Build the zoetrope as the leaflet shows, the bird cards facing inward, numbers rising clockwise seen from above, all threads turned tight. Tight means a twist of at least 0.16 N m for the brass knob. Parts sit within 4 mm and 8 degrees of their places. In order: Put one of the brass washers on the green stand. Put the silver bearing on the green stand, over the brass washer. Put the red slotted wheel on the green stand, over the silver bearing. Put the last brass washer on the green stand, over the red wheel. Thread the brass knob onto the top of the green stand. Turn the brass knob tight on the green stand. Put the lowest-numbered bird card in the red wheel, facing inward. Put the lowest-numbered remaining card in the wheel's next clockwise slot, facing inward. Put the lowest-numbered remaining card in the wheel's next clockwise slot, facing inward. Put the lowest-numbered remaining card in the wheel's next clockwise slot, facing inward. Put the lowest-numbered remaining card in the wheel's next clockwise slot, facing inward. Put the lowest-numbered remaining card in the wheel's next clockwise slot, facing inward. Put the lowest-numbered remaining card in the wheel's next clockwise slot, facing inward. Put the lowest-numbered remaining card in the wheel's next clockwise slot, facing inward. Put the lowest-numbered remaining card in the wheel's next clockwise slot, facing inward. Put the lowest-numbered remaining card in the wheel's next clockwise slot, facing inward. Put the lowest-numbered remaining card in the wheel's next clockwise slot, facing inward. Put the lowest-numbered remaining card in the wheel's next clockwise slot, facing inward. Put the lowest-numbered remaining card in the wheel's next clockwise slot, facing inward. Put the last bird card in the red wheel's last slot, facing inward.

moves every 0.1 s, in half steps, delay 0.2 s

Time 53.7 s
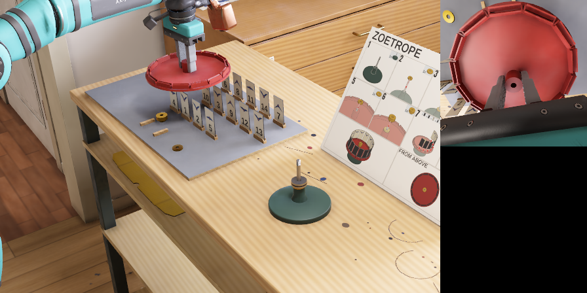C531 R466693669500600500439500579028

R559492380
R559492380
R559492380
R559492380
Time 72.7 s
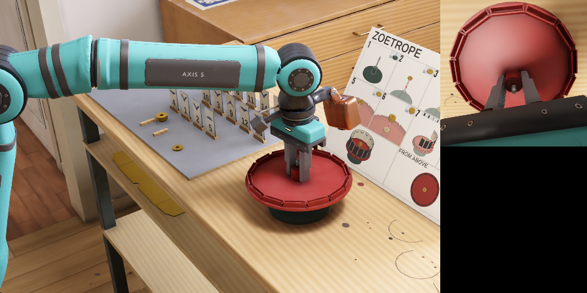C531 R523707561499600500439500579028

hold
R500502502
R498502500
R496500499
R494498499
R492496500
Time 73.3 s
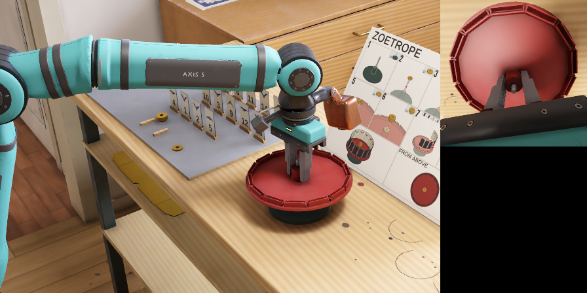C531 R523707561499600499439500579028

R492496500
R494498499
R494500499
R496500499
R494500499
hold
R492502500500504500500
R493502497500502500500
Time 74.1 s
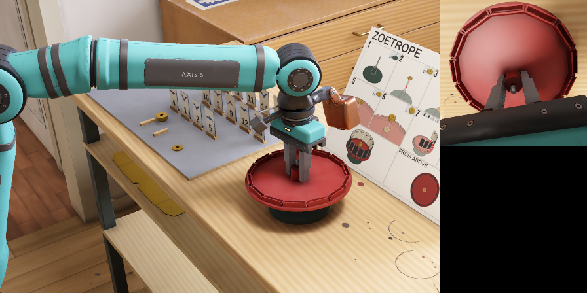C531 R523707561499600500439500579028

R494500499500498500500
R498498498
R500496500
R504496501
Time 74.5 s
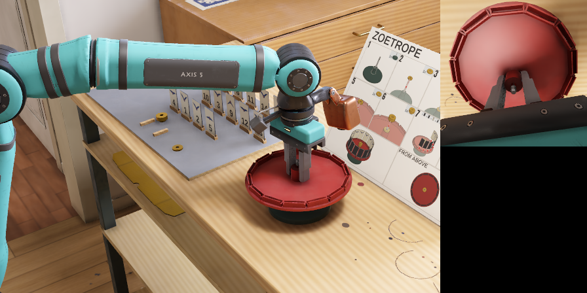C531 R523707561499600500439500579028

R505498503
R505500503
R503502503500500500500
hold
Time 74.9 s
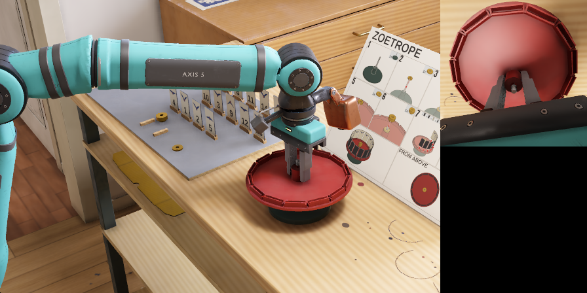C531 R523707561499600500439500579028

R500502502
R498500500
R494496501
R492494500500498500500
R492496500
R491498498
